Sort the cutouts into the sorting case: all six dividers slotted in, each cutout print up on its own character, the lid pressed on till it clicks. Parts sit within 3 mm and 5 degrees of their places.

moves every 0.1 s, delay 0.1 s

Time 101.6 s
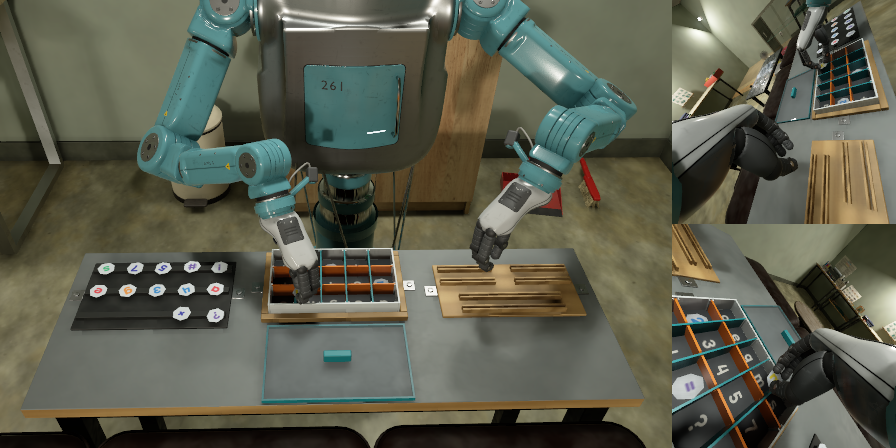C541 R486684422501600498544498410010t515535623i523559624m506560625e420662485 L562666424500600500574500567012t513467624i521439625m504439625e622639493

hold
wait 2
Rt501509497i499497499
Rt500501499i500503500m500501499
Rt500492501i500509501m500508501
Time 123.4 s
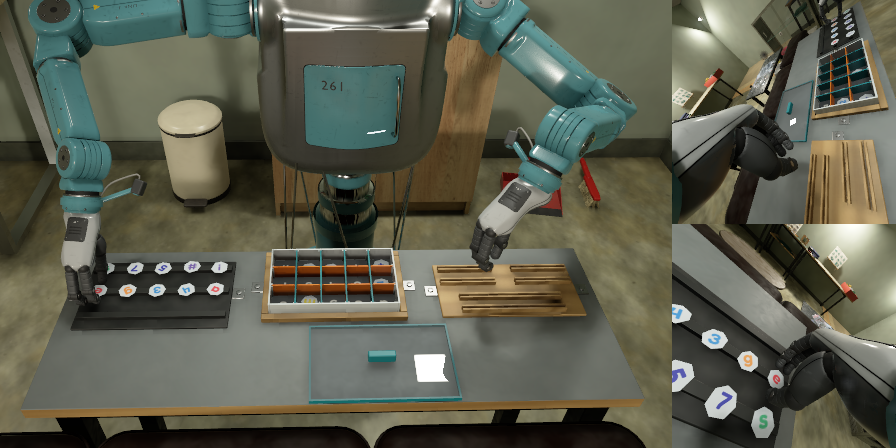C541 R396691426500600499491499400031t515524624i524570625m506570625e374611512 L562666424500600500574500567012t513467624i521439625m504439625e622639493

Rt500505500i500495500m500496500
Rt500504500i500496500m500496500
Rt500499500i500498500m500496500
Rt501505498m500499499
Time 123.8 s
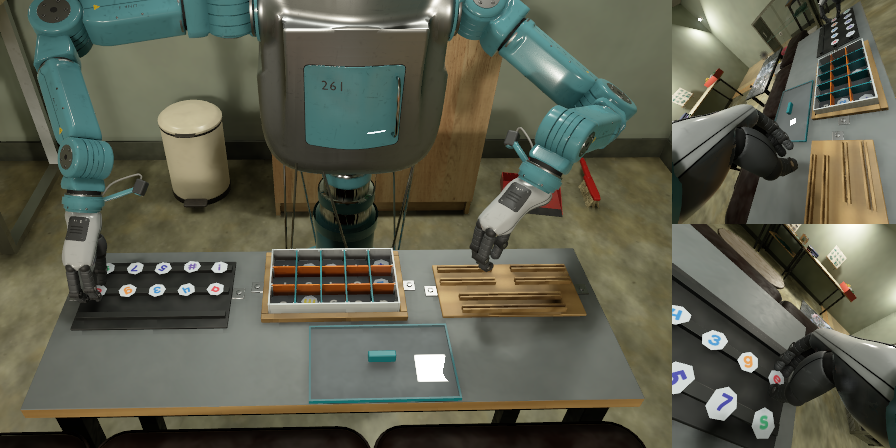C541 R396690426499600499490498400020t515530625i524564625m506565625e374611512 L562666424500600500574500567012t513467624i521439625m504439625e622639493

Rt501507498i500498499m500499499
Rt501508498i500497499m500499499
Rm500498500
hold
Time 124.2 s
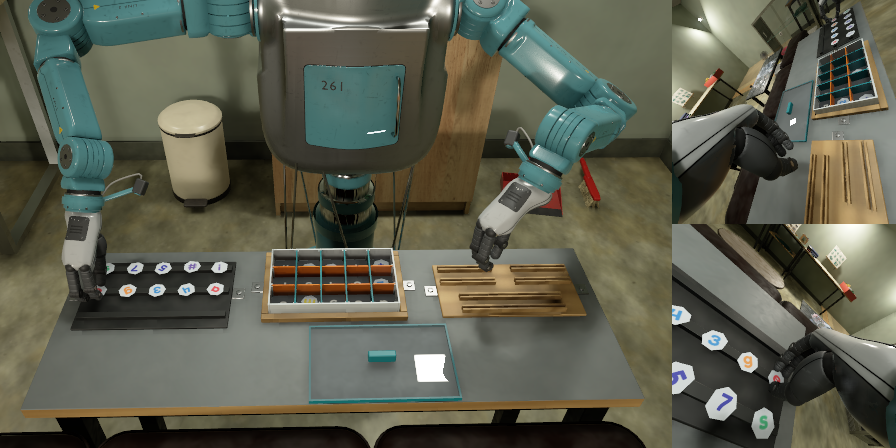C541 R396690426499600499490498400014t516534623i524563625m506564624e374611512 L562666424500600500574500567012t513467624i521439625m504439625e622639493

Rt500503500i499498500m500498500
Rt500504499i499497499m500498499
Rt500505498m500497499
Rt500506498i500497499
Rt500507498
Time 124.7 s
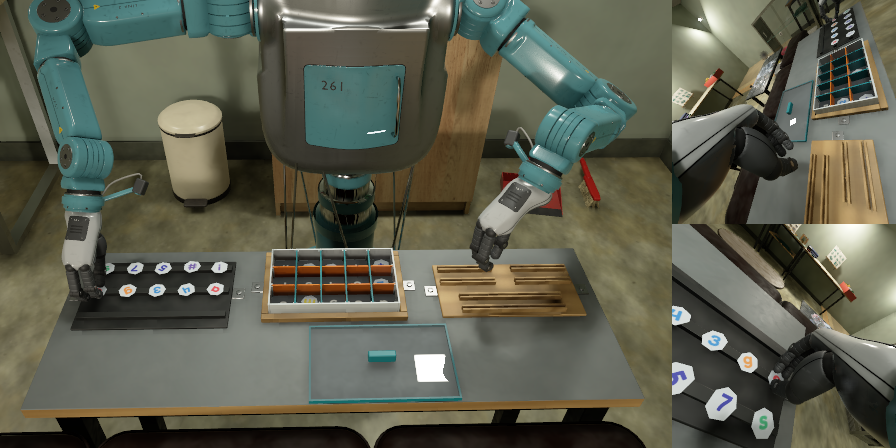C541 R396690426499600498490498400010t516536623i523560624m506562624e374611512 L562666424500600500574500567012t513467624i521439625m504439625e622639493

Rt500508497i500497499m500496498
Rt501509497
hold
R499500500
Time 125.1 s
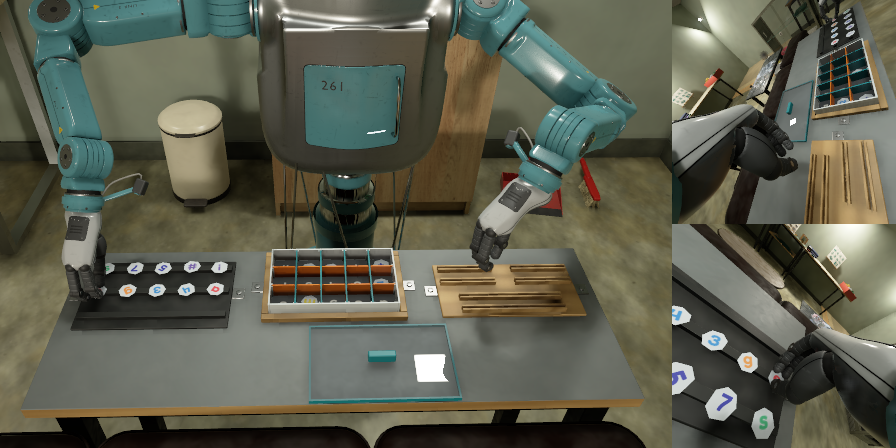C541 R396690426499600499490498400009t516537623i524560624m506562624e374611512 L562666424500600500574500567012t513467624i521439625m504439625e622639493

R499499500
R500496500
R501492500
R502486500500499500500
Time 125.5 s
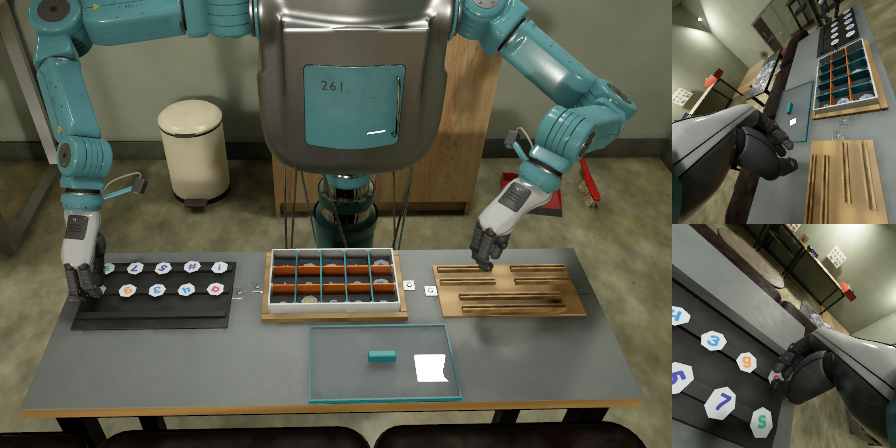C541 R396689427499600499490499401009t516537623i524560624m506562624e374611513 L562666424500600500574500567012t513467624i521439625m504439625e622639493

R507481500500497500500
R521484499500496500500
R536491499500495500500
R548497498500494500500
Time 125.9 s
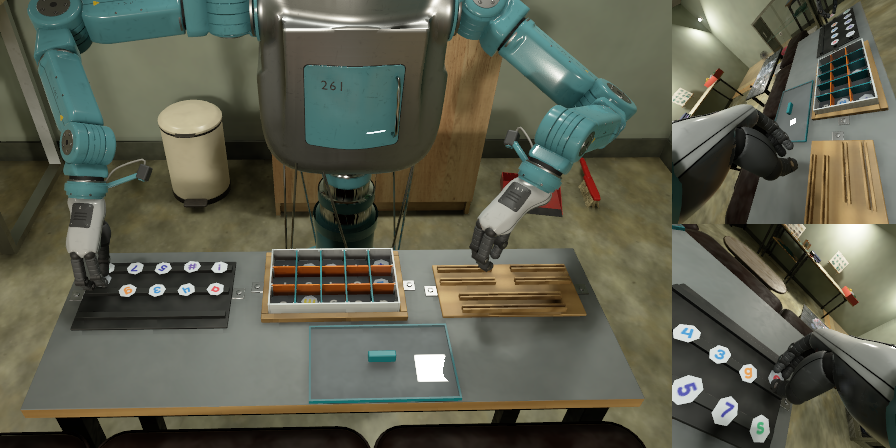C541 R402683426499600498494498400009t516537623i524560624m506562624e373610514 L562666424500600500574500567012t513467624i521439625m504439625e622639493

R554500498500494500500
R556500498500494500500
R556500498500494499500e513497467
R555500498500493499500e516495465
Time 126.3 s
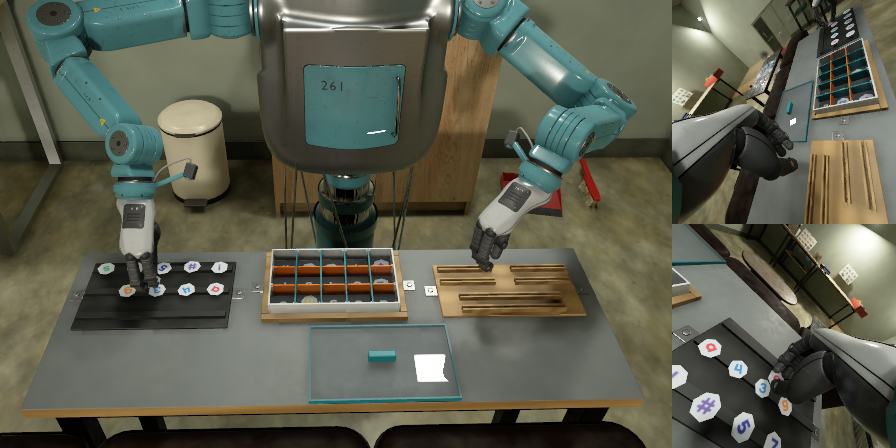C541 R424682426499600498503498400009t516537623i524560624m506562624e376610504 L562666424500600500574500567012t513467624i521439625m504439625e622639493

R555500498500493500500
R555500499500494500500
R555501499500494500500
R555500498500494500500
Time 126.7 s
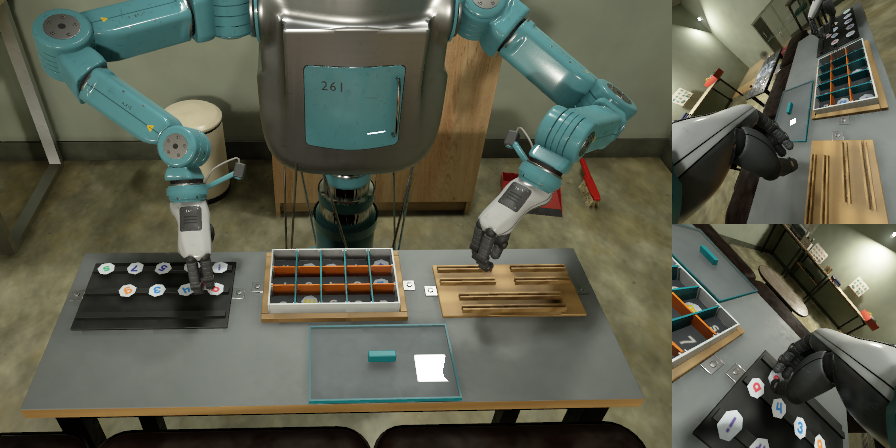C541 R448683425500600498512498401009t516537623i524560624m506562624e384609488 L562666424500600500574500567012t513467624i521439625m504439625e622639493

R555500499500494500500e532501465
R555500499500493499500e535500467
R555500498500493499500e538501469
R555501498500494500500e540503471
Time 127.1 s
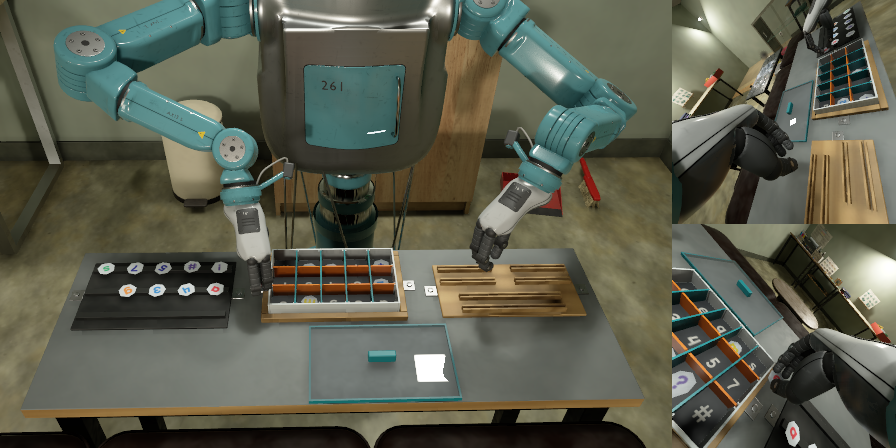C541 R471683424500600499522499402009t516537623i524560624m506562624e398610474 L562666424500600500574500567012t513467624i521439625m504439625e622639493

R555500498500494500500e542504474
R555500499500494500500e542504477
R552500499499494499500e542503481
R546501499499495499500
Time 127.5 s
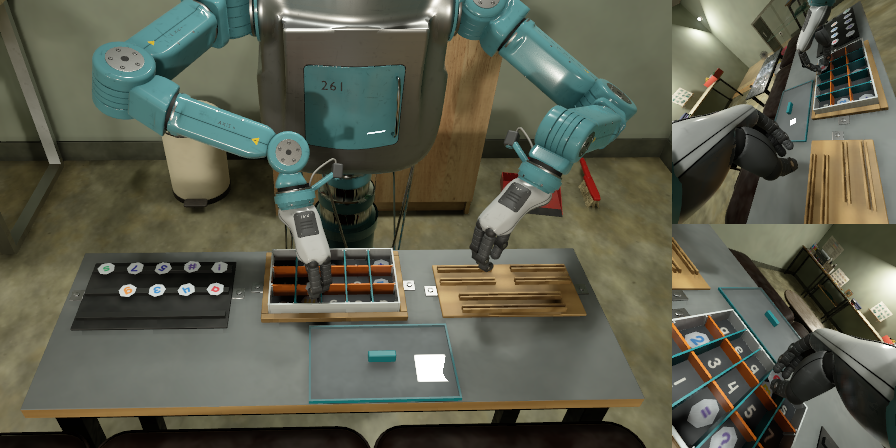C541 R494683424500600499530499405009t516537623i524560624m506562624e415611462 L562666424500600500574500567012t513467624i521439625m504439625e622639493

R538502499500496500500
R527504499500497500500
R518505499
R509504500
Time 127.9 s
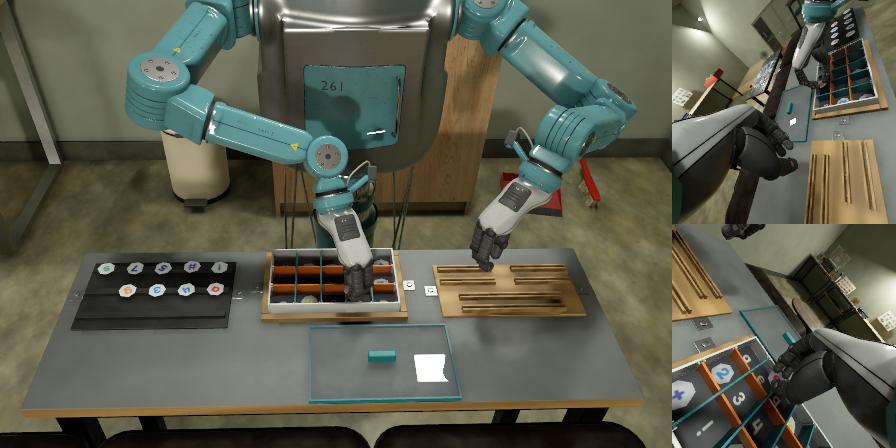C541 R508684423500600499535499406009t516537623i524560624m506562624e429613458 L562666424500600500574500567012t513467624i521439625m504439625e622639493

hold
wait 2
Rt501507498
Rt500499500i500503501m500501500
Rt500490501i500508501m500506501
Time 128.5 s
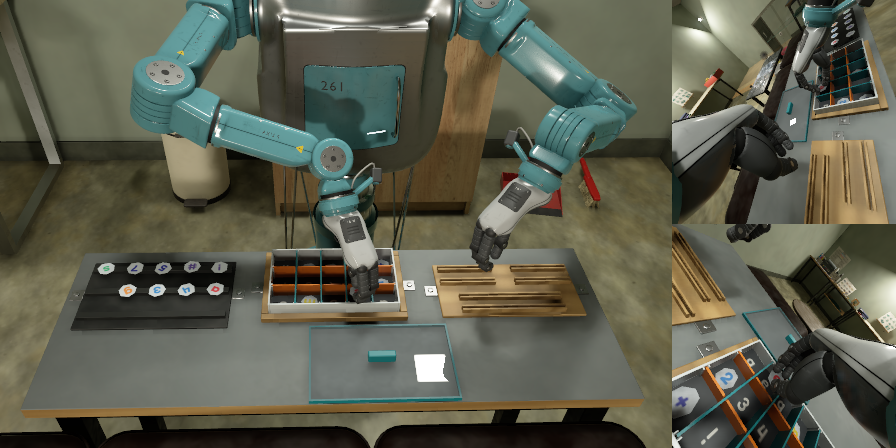C541 R510685423500600498535498406009t516537623i524560624m506562624e431614457 L562666424500600500574500567012t513467624i521439625m504439625e622639493

Rt499486502i500510501m500508501
Ri500508501
hold
Rt500498500
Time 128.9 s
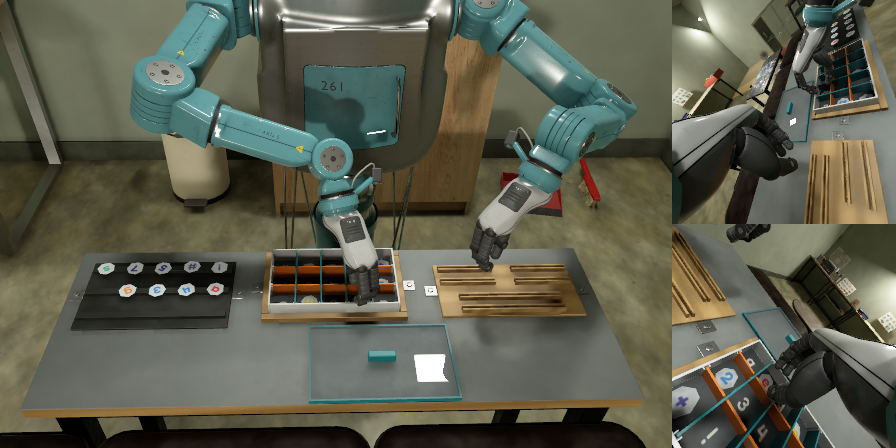C541 R510685424500600498535498406029t515525624i524569625m506569625e431614457 L562666424500600500574500567012t513467624i521439625m504439625e622639493

hold
R495498500500501500500
R485495500
R472493501500502500500e475492506
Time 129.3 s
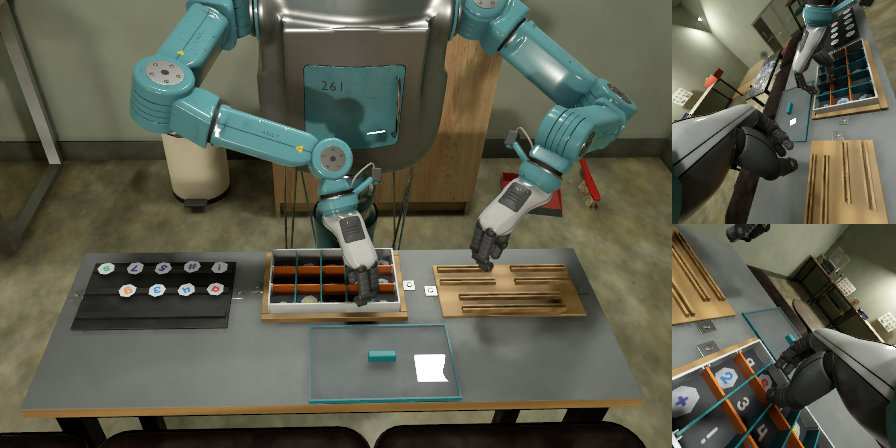C541 R509685424500600498535498406031t515524624i524570626m506570625e431614457 L562666424500600500574500567012t513467624i521439625m504439625e622639493

R461495501500502500500e466491510
R453498501500502500500e459493515
R447499502500503500500e456495520
R443500503500503500500e454496525
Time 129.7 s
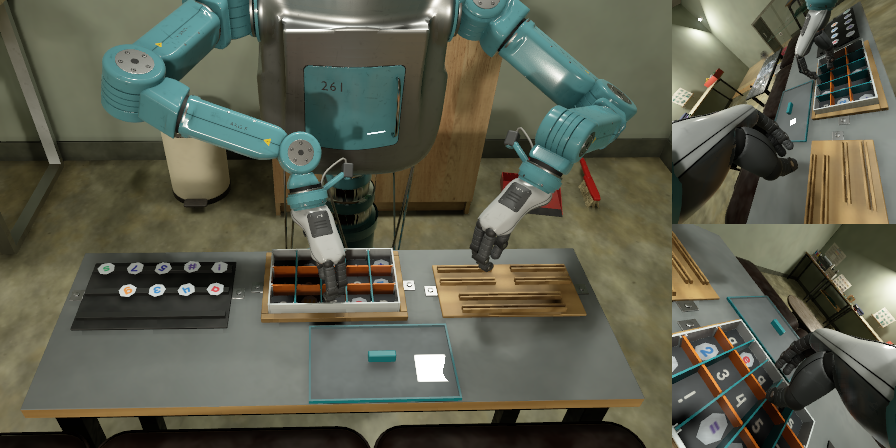C541 R494682424501600498532498405032t515524624i524570626m506570625e417611462 L562666424499600500574500567012t513467624i521439625m504439625e622639493

R443499502500503500500e455496529
R443500502501503500500e457495532
R444500502501503500500
R444501502501503500500
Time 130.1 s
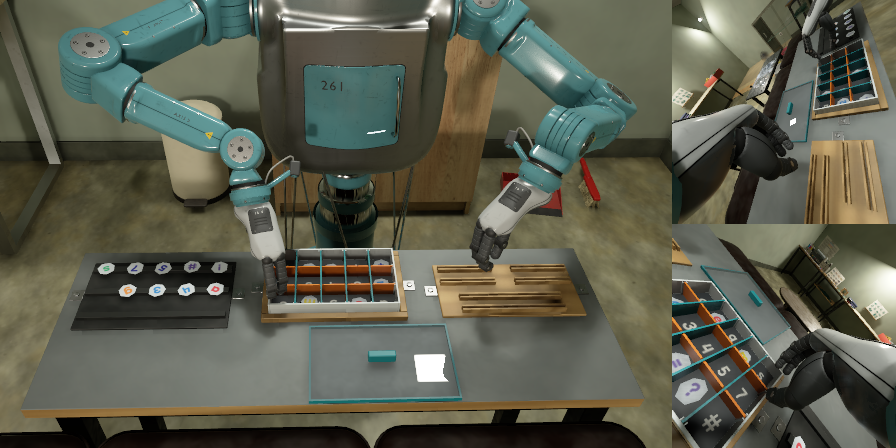C541 R470682425501600498528498404032t515524624i524570626m506570625e398609473 L562666424499600500574500567012t513467624i521439625m504439625e622639493

R443500502500503501500
R443500502500503501500
R443500503500504500500e475496539
R443500502500504500500
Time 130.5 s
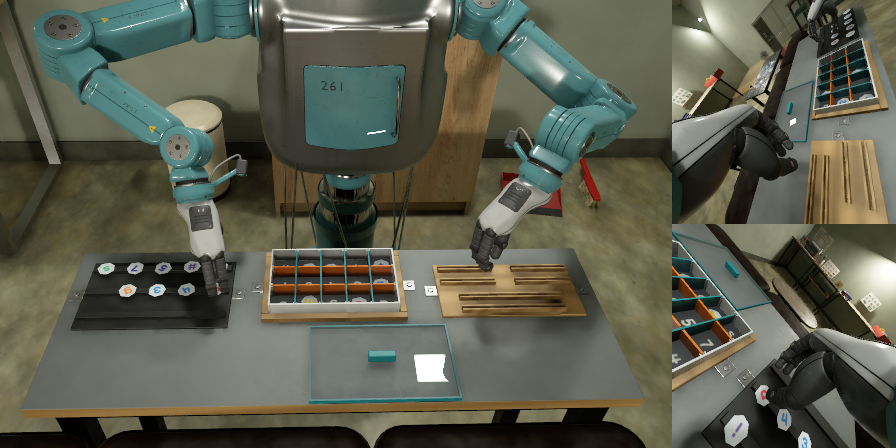C541 R446682426500600498524498403032t515524624i524570626m506570625e384609490 L562666424499600500574500567012t513467624i521439625m504439625e622639493

R443499502500503500500
R444500502500503500500
R446501502500503500500
R456507501
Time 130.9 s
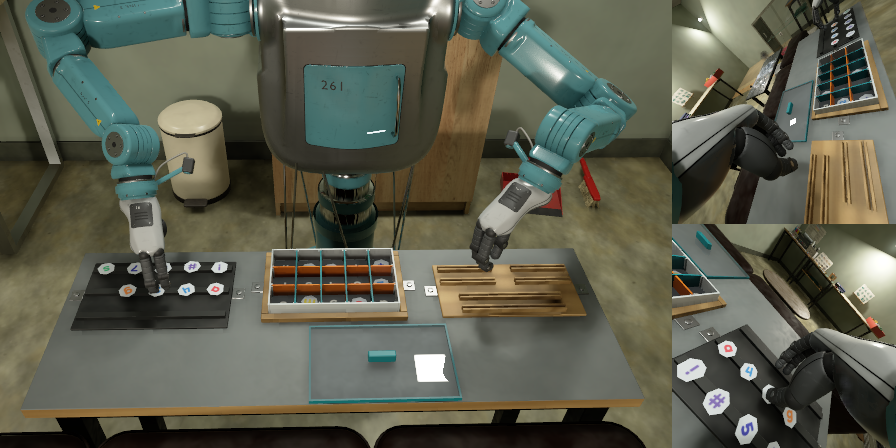C541 R423682427501600498519498402032t515524624i524570626m506570625e376609506 L562666424499600500574500567012t513467624i521439625m504439625e622639493

R471517501500502501500
R486521500
R495518500
R499511500500500500500
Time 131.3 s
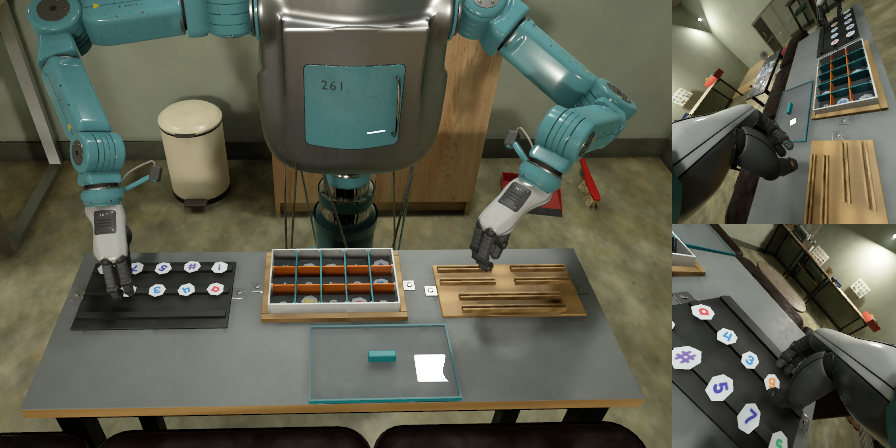C541 R409688427500600498516498401032t515524624i524570626m506570625e374610511 L562666424500600500574500567012t513467624i521439625m504439625e622639493

hold
hold
hold
Rt500505500i500494500m500495500
hold
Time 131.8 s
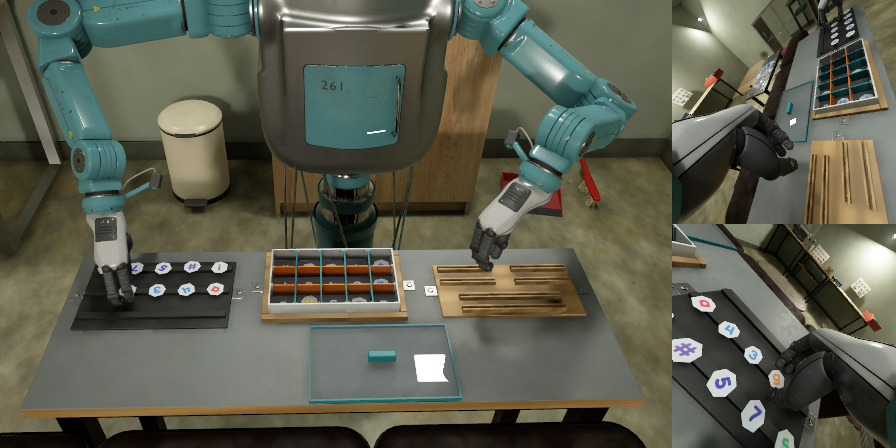C541 R409691427500600498516498401032t515524624i524570626m506570625e374611510 L562666424500600500574500567012t513467624i521439625m504439625e622639493

Rt500505500i500494500m500495500
Rt500504500i500494500m500495500
Rt500502500i500494500m500495500
Ri500498499m500499499
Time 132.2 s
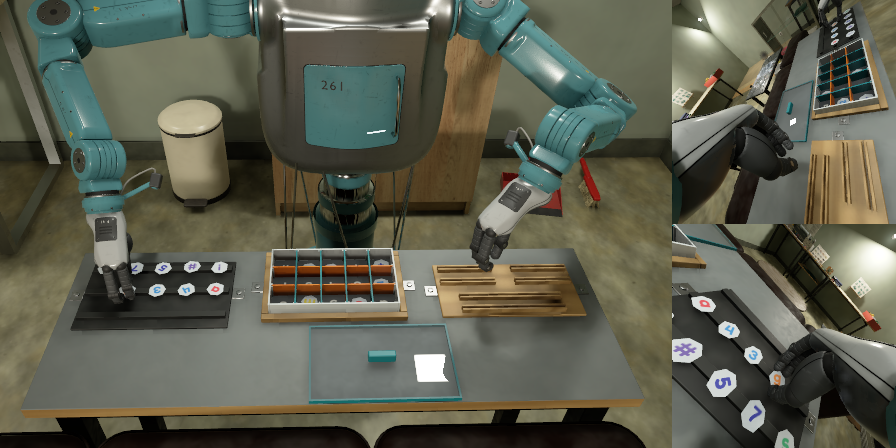C541 R409691427500600498516498401021t515528624i524564626m506565625e374611510 L562666424500600500574500567012t513467624i521439625m504439625e622639493

Rt501507498i499498499m500499499
hold
Rt501508498i500497499m500497499
Ri500496499
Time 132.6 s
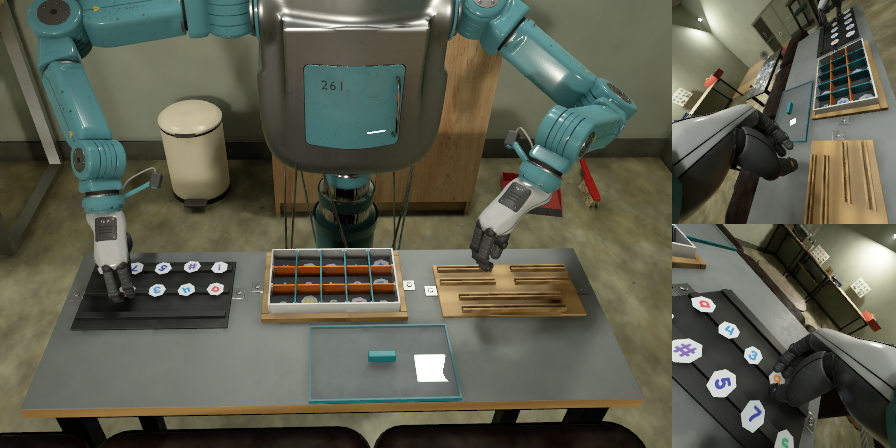C541 R409690427500600498516498401016t515531624i523562625m506564625e374611510 L562666424500600500574500567012t513467624i521439625m504439625e622639493

Ri500496499
Rt500503499m500497499
Rt500504499i499497499
Rt500505498m500496499
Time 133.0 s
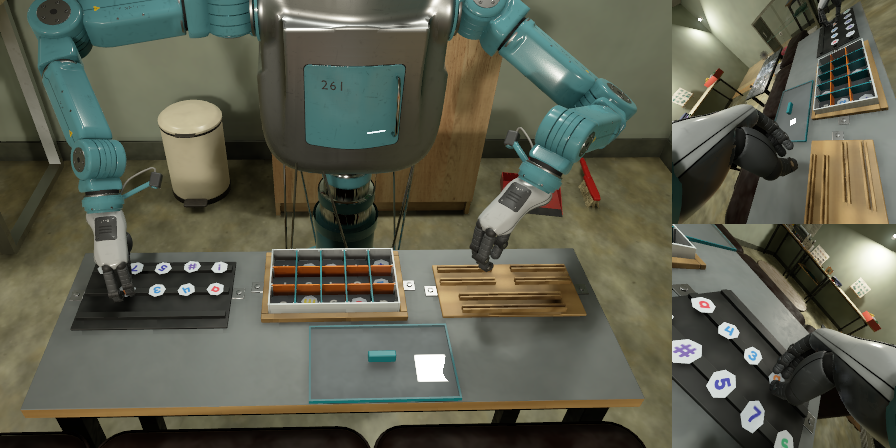C541 R409690427500600498516498401010t516535623i524558624m506562624e374611510 L562666424500600500574500567012t513467624i521439625m504439625e622639493

Rt500506498
Rt501507498i500497499m500496499
R500501500t501509498m500495498
R500500500
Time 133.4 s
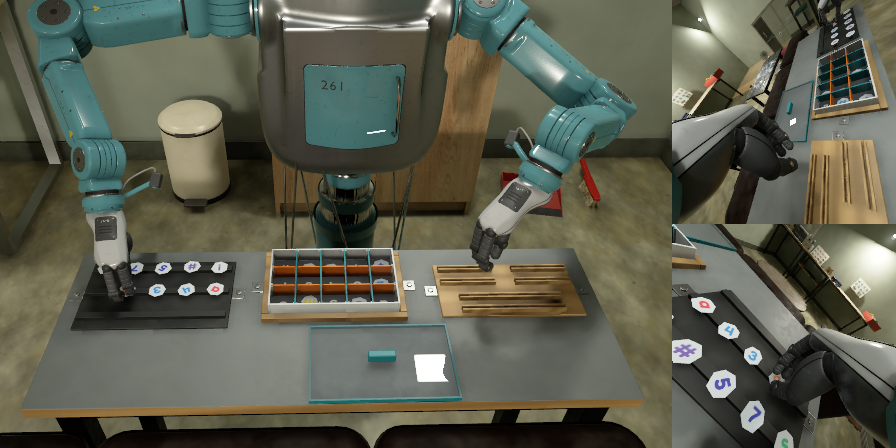C541 R409690427500600498516498401009t516535623i523557624m506562624e374611510 L562666424500600500574500567012t513467624i521439625m504439625e622639493

R500497500t501510497i499496499m500494498
R500493500
R502485500500501500500
R506480500500503500500
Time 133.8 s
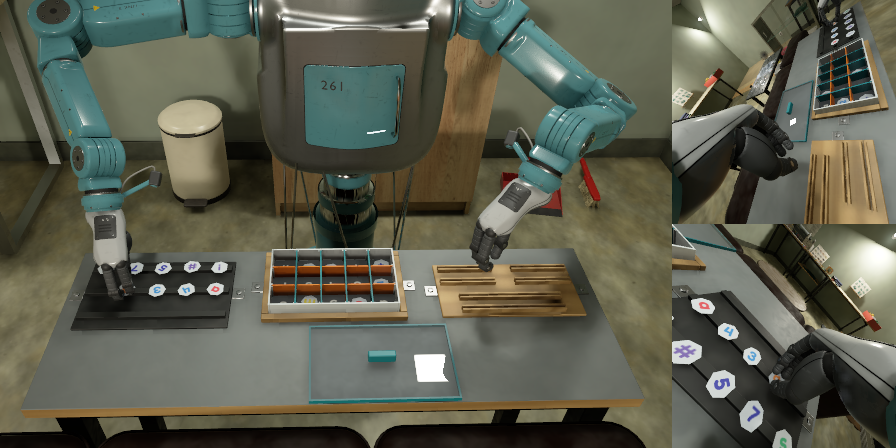C541 R409689427500600498516498401009t516535623i524557624m506562625e374610510 L562666424500600500574500567012t513467624i521439625m504439625e622639493

R521484499500505500500
R536492498500506500500e506495480
R548497497500506500500e511495468
R553499497500506500500
